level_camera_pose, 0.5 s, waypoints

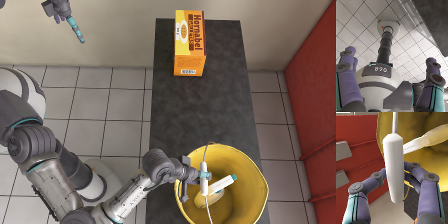R 116 703 158, 74 67 -1, -67 74 1, 11, tips 0 -8 94, 8 14 96, -8 14 96. L -244 513 501, 0 100 0, 70 0 -72, 83, tips 0 50 96, 8 -49 97, -8 -49 97. Camera 1077, 2 89 45, 100 -2 0
R529676290574567499433574501011t500500500i500500500m500500500 L439628375500600500570500428083t500500500i500500500m500500500

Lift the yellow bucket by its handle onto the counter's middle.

R544671290574567498433574502001t500513494i500483494m500482493
